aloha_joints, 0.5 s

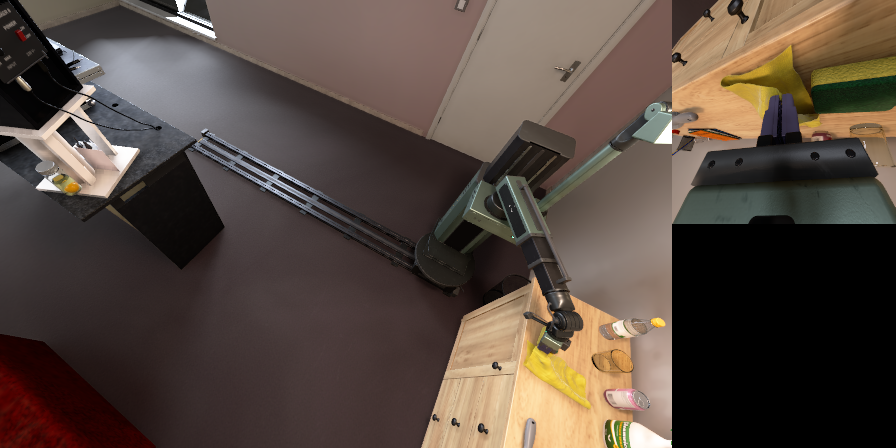R joints -29 88 88 7 -69 -45, 598 334 859, 25 27 -93, -93 32 -16, 2. Torso joints 559. Base. Camera 1193 -374 1937, -49 -22 -84, -52 85 8
[-0.515, 0.088, 0.088, 0.122, -1.207, -0.781, 0.02, 0.559, 0.000, 0.000, 0.000]

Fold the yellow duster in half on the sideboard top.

[-0.515, 0.088, 0.088, 0.121, -1.208, -0.781, 0.00, 0.559, 0.000, 0.000, 0.000]
